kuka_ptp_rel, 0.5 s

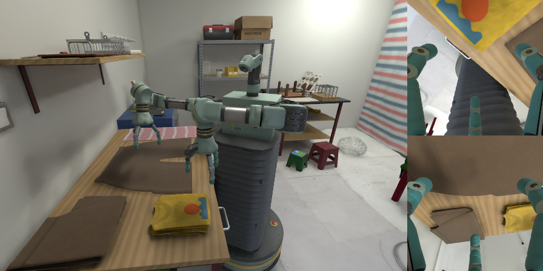R joints 98 74 -75 111 -126 124 98, 432 -404 972, 19 7 -98, 21 97 11, 127, tips 0 -72 147, 61 36 148, -61 36 148. L joints 106 6 -92 84 -110 111 -30, 482 -46 948, 0 0 -100, 30 -95 0, 118, tips 0 69 148, 57 -33 149, -57 -33 149. Torso joints 252. Base. Camera 1068 259 1379, -81 -43 -39, -46 89 -1

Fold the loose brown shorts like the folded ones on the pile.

R: PTP_REL {A1 -4.80, A2 1.43, A3 1.66, A4 -9.19, A5 0.86, A6 -9.97, A7 -0.08}
R: GRIP(118.8)
R: SET_thumb({thumb_x 0.0, thumb_y 2.7, thumb_z -0.6})
R: SET_index({index_x -2.1, index_y -1.3, index_z -0.4})
R: SET_middle({middle_x 2.1, middle_y -1.3, middle_z -0.4})
L: PTP_REL {A1 -1.39, A2 -4.17, A3 0.65, A4 -1.37, A5 -1.55, A6 -0.27, A7 11.01}
L: GRIP(126.4)
L: SET_thumb({thumb_x 0.0, thumb_y 3.6, thumb_z -0.8})
L: SET_index({index_x 4.0, index_y -2.4, index_z -2.0})
L: SET_middle({middle_x -4.1, middle_y -2.7, middle_z -1.8})
